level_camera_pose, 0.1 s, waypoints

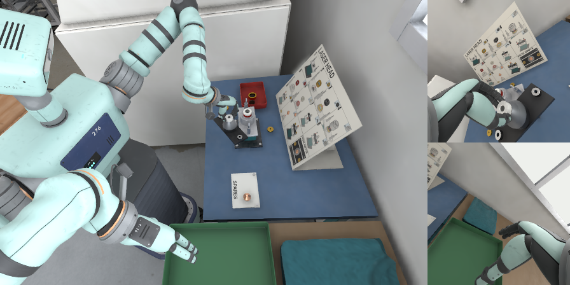R -134 450 83, 0 100 0, 91 0 -41, 81, tips 13 -10 103, 18 89 104, 3 90 105. L -11 604 532, 0 100 0, -88 -1 -48, 21, tips 13 -21 104, 17 -55 105, 3 -53 106. Base. Camera 801, -9 82 57, 99 11 0
R466612271500600500591500459081t500500500i500500500m500500500 L497651383500600500412499452021t500500500i500500500m500500500 B500500500

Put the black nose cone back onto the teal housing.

R467612271500600500591500459081 L502643387500600500407500464007t502479494i500512496m501508497
